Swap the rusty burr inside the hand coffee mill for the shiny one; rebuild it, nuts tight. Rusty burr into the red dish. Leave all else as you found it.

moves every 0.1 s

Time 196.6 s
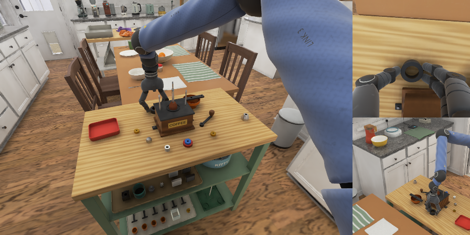C538 R470629432500600500595500532062t500457680i515542681m485541681e548501362 E497538

R499500499t500452497i500547498m500547498
Rt500473495i500531495m500531495
R499499499500499500500t500488496i500516495m500517495
Rt500494498
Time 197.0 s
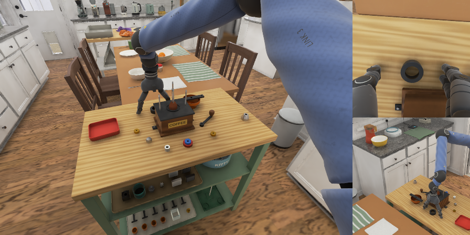C538 R470629432500600500594500533152t500411678i515588679m485587679e548501362 E497538

R499498499500500500500
R499495499t500508500i500492500m500492500
R499488499t500513500i500488500m500488500
R500476498i500489500m500489500
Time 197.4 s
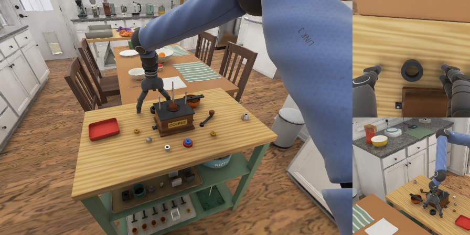C538 R470627432500600500594500533143t500416678i515582679m485582679e548500361 E497538

R500464498500501500500t500508498i500490499m500490499
R501454498500503500500t500507499i500489499m500489499
R502449497499504499500t500507500i500489500m500489500
R503446495498507499500t500507500i500488500m500488500
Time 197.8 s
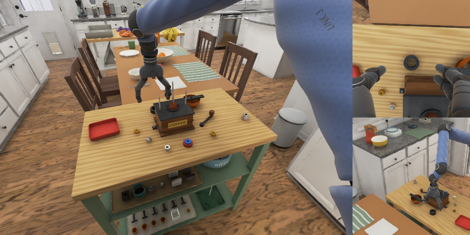C538 R471609431500600500596500529120t500426677i515568678m485568678e549490357 E497538

R504446493498510499500t500507500i500487500m500487500
R507447491498515498500t500508500i500488500m500488500
R511448488497521498500t500508500i500488500m500488500
R515451484495528498500t500509500i500488497m500488497e501482487
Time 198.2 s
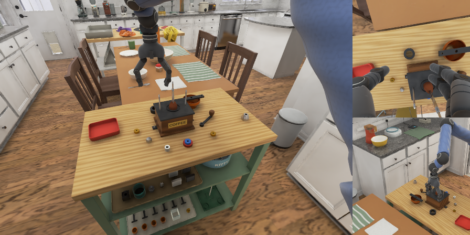C538 R475587428501600497600499508096t500435677i515553678m485554678e551480350 E497538

R520457479493535498500t500509500i500488492m500488493e504480486
R522466477492540499500t500510500i500487486m500487486e514481486
R524478476492542500500t500510500i500488486m500487485e531492495
R525489476492541501500t500510498i500489490m500489490
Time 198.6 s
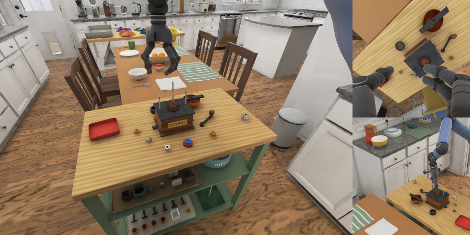C538 R484572418497599487588497453066t500447677i515536664m485536665e561472345 E497538

R524498476492540502500t500512490i500497495m500497495
R523505477492539503500t500512486i500498499m500497499
R520510479494534503500t500512485i500497500m500497500e562524504
R516513482495528503500t500510491i500497500m500497500e552518498
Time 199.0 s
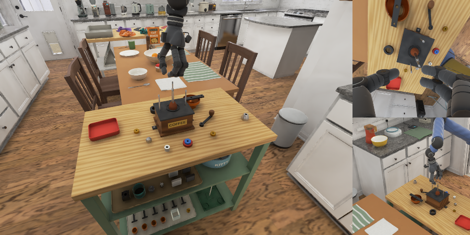C538 R493573409484597483551493414045t500463663i515531660m485530660e588481346 E497538

R509515486497519502500t500505499i500499500m500499500e536517500
R504515493498509501500t500498504i500497499m500497499e521516504
R500518497499503501500t500496501i500499500m500499500e510515507
R500524499t500501497
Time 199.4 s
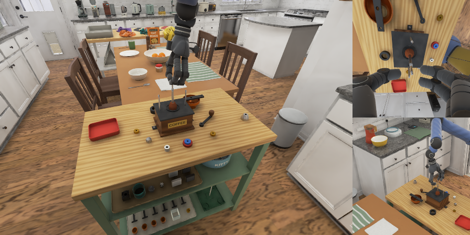C538 R496580406479596484534492406040t500465662i515528660m485527660e599486347 E497538

R501527499m500501500
R500525499t500503498
R499525498t500503499
R499525498
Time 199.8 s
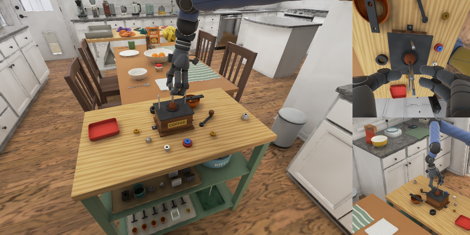C538 R496592406478596483534491406038t500468659i515528660m485528660e601493350 E497538

R499526499t500502500
R499526499
R499525499
R500522499e505520508
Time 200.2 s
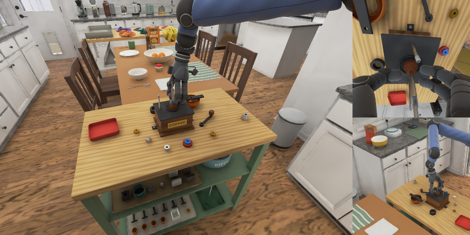C538 R496604406478596483534491406036t500470659i515528660m485528660e602500354 E497538

R500516498
R499509499
R498502499
hold
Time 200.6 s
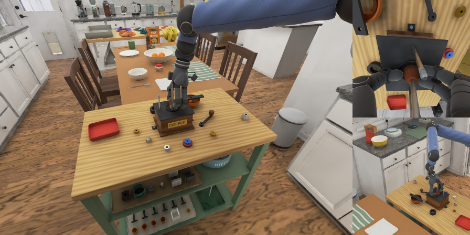C538 R496609406478596483534491406036t500470659i515528660m485528660e603504355 E497538

hold
hold
Rt500506500i500494500m500494500
Rt500512500i500488500m500488500
Ri500488500m500488500
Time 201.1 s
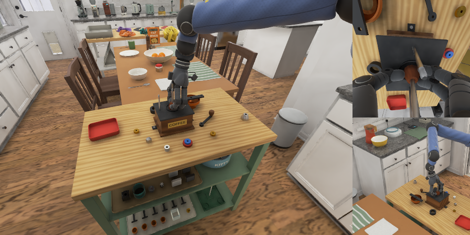C538 R496608406478596483534492406027t500474660i515523661m485524661e603504355 E497538

Rt500500499i500499499m500499499
Rt500501497i500499497m500499497
R499499499t500502496m500498496
R500494499t500506498i500495498m500494498
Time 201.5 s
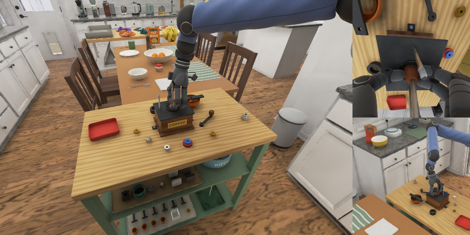C538 R496608406478596483534491406027t500474658i515523660m485524660e603504355 E497538

R500487498t500506498
R499482498t500506498i500495499
R499478498i500496499m500496499
R498477499t500502500i500498500
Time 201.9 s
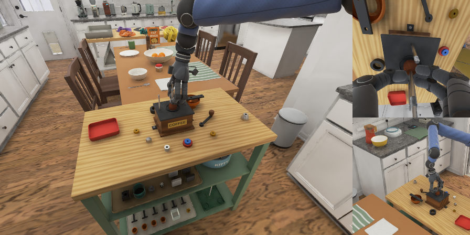C538 R496601405478596484534492406016t500480656i515518659m485518659e603501354 E497538

R499477499t500501500i500498500
R499482499t500502502i500497501m500497501
R499490500t500503501
Rt500500501i500500501m500500501
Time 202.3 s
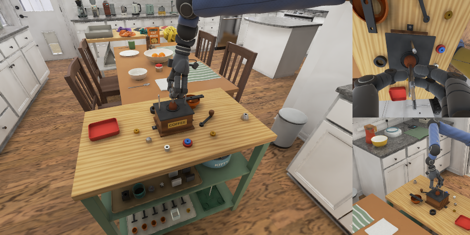C538 R496595406478596484534492406011t500482658i515515660m485516660e602497352 E497538

Rt500508496i500494497m500494497
R499500499t500494500i500508500m500507500
R499503499t500487502i500514501m500513501
R499506499m500514502
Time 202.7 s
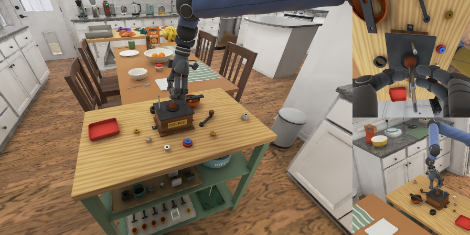C538 R496596406478596483534491406026t500475658i515523660m485523660e602497353 E497538

R499509499t500492501
R499510499
R499510499
R499510499
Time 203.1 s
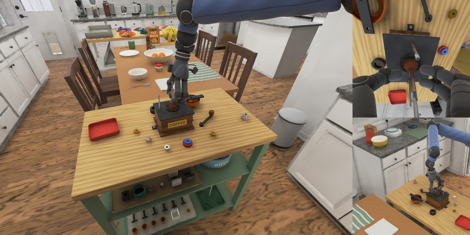C538 R496601406478596483534492406036t500470659i515528660m485528660e602500354 E497538

R499510499
R499509499
R500509499
R500509498
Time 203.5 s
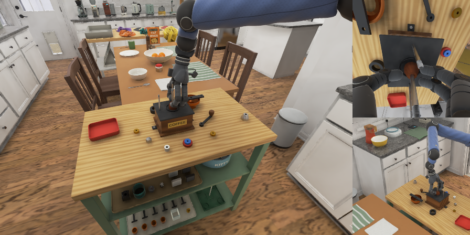C538 R496606406478596483534491406036t500470659i515528660m485528660e603503355 E497538

R499507498
R498504499
hold
R499499499
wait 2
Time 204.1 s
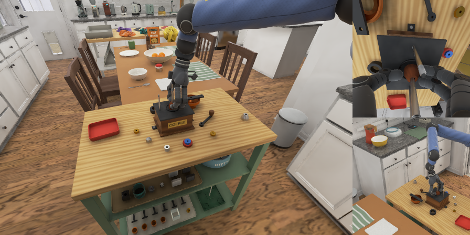C538 R496608406478596483534492406036t500470659i515528660m485528660e603504356 E497538

R499500499
R499501498
R499502498
hold
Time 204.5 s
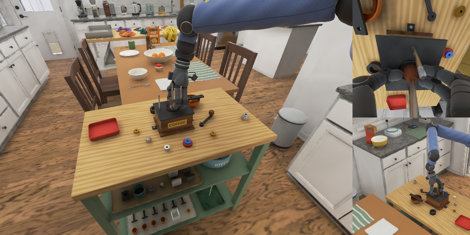C538 R496609405478596483534491406036t500470659i515528660m485528660e603505356 E497538

hold
hold
Rt500510500i500492500m500491500
Rt500514500i500488500m500488500
Ri500488500m500488500
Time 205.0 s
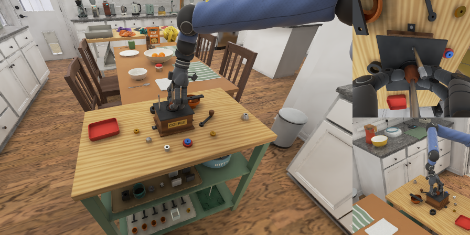C538 R496608406478596484534492406026t500475661i515523661m485524662e603505356 E497538

R499500498t500502497i500499498m500498497
Rt500510492i500493494m500492493
Rt500517488i500488491m500486490
Rt500519489i500486493m500485492
Rt500520489i500484493m500483492
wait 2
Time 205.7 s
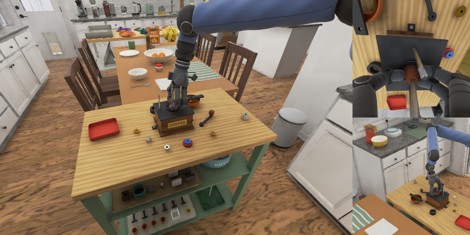C538 R496609406478596484534492406026t500475659i515523660m485524661e603505356 E497538

R500498498
R500497498
R499496498
R499494498
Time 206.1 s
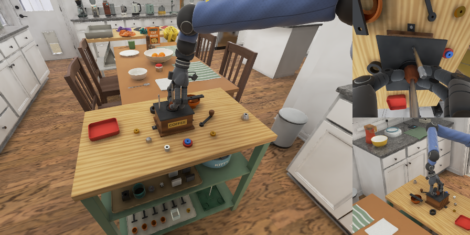C538 R496608405478596483534492406026t500474659i515523660m485524661e603505355 E497538

R499494498
R499494498
hold
hold
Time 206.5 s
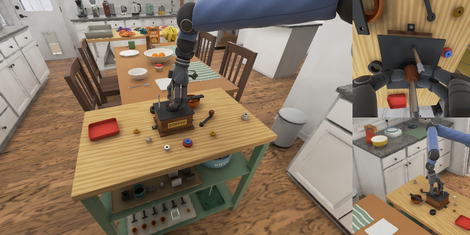C538 R496607405478596484534492406026t500474659i515523660m485524661e603504355 E497538

hold
R499494498
R499489498
R499485498
R499483498
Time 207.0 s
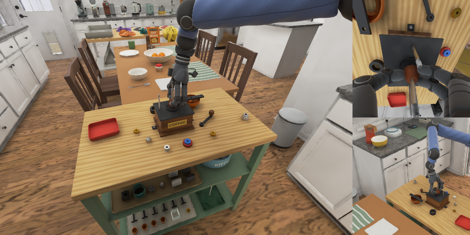C538 R496604405478596484534492406026t500474660i515522660m485524661e603502354 E497538

R499481498e497490496
R499481499e497489496
R499481499
R499482499
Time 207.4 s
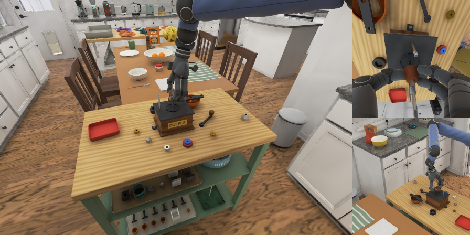C538 R496597406478596483534492406026t500474660i515522660m485523661e602498353 E497538

R499482499
R499482498
R499482498
R499483499
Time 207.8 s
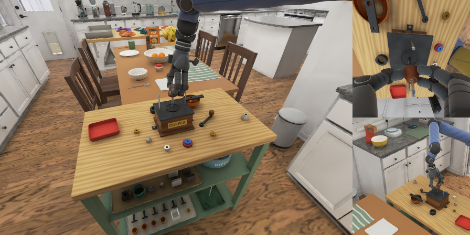C538 R496590405478596483534492406026t500474660i515522660m485523661e602495351 E497538

R499487499
R499491499
hold
hold
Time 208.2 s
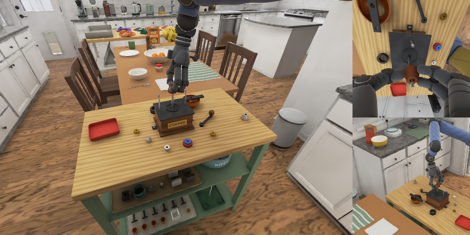C538 R496587406478596483534492406026t500474660i515522660m485523661e601493350 E497538

hold
R499492499
R499486498e497492496
R498480498e494483491
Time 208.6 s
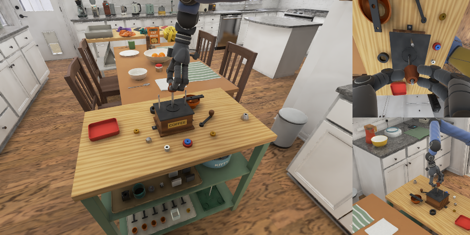C538 R496584405478596483534492406026t500474660i515522660m485523661e601491349 E497538

R498477499e491478489
R498475499500501500500e492480490
R499476499
R498478499500501499500
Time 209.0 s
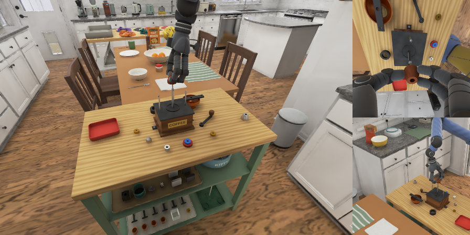C538 R496575406478596484533491406026t500474660i515522660m485523661e598482345 E497538

R494481498501503499500
R483487496501508499500
R473492494501513498500
R461501493502519496500
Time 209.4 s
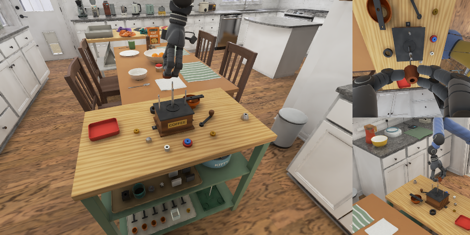C538 R490569405478597487522492403026t500474660i515522660m485523661e595481345 E497538

R453509491502523496500
R450516490502524496500e470511516
R452518490502524496500e465510515
R452519490501524496500e460511515
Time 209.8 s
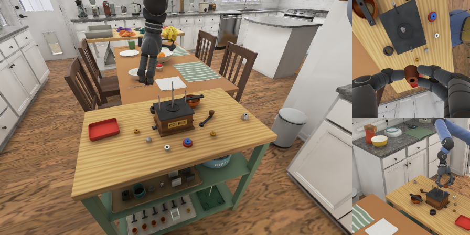C538 R470576401482598496487494401026t500474660i515522660m485523661e582484350 E497538

R453521491501524496500e455505511
R454523492501523496500e450500506
R454523491500523496500e449505507
R455525491500523496500e449515510
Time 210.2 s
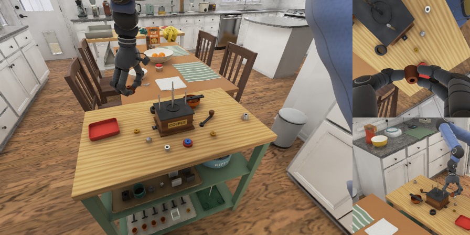C538 R450586398489599502454496412026t500475660i515522660m485523661e561486354 E497538

R456527492499522496500e448518509
R457528492499522496500e445510501
R457528492499521497500e445510499
R458529492499520497500
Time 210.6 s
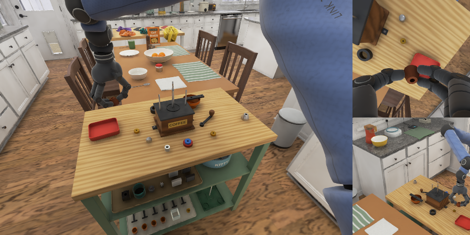C538 R432599395495600502427498431026t500475660i515522660m485523661e538490355 E497538

R461532493499520497500
R464533494499518498500
R470532495499515498500t500521487i500487493m500483491
R480527495500510499500
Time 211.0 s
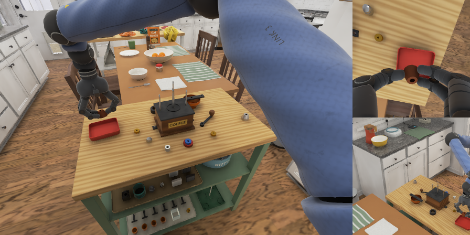C538 R419611393499600500413500451026t500475660i515522660m485523661e519503357 E497538

R489521496500505500500
R496512498500502500500
R500505500
hold
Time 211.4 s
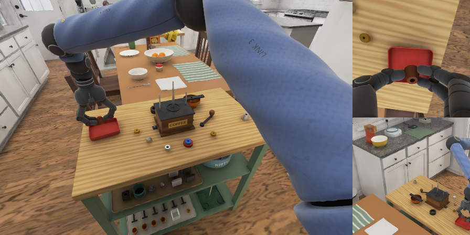C538 R414620392501600500409500458026t500475660i515522660m485524661e515508358 E497538

hold
hold
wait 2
R501499499
hold
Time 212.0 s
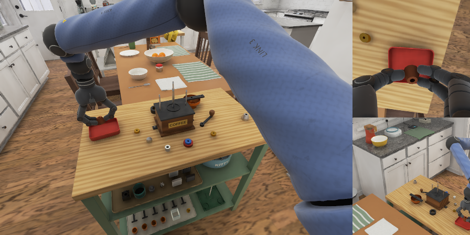C538 R414620392500600500409500458026t500475660i515522660m485524661e515508358 E497538

hold
hold
R502502497e501501501
R503507496500501501500e503504503
R503512496
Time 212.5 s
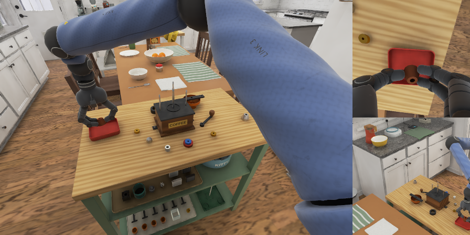C538 R415622392500600500409500458026t500475660i515522660m485524661e517508359 E497538

R502515498
R500515499
R500512499
R500507498
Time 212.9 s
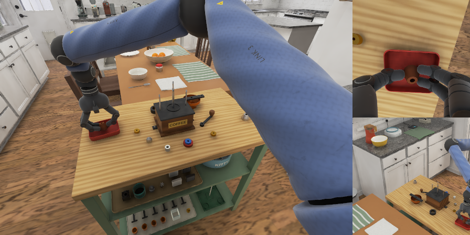C538 R415629391500600500409499459026t500475660i515522660m485524661e517513360 E497538

R500503499
hold
R500499499
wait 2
Rt500516491i500490496m500487494
